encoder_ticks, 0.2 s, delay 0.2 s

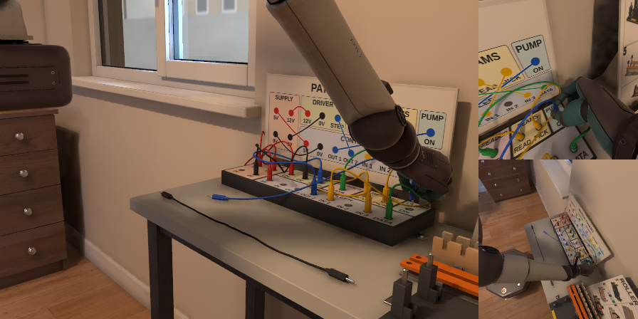R joints 55 81 27 67 -83 -16 88, 670 -317 81, 48 49 -73, 71 -71 0, 0, tips 15 37 124, 16 60 126, 7 44 67, -10 42 59, -22 41 53. Torso joints 777. Base. Camera -98 -701 332, 64 73 -25, 75 -66 1
2672,2970,2353,2815,1108,1861,3053,0,15,37,124,16,60,126,7,44,67,-10,42,59,-22,41,53,777,0,0,2048

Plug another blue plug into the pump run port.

2668,2969,2348,2812,1084,1862,3089,0,15,42,123,17,55,124,7,44,66,-10,42,58,-21,41,53,777,0,0,2048
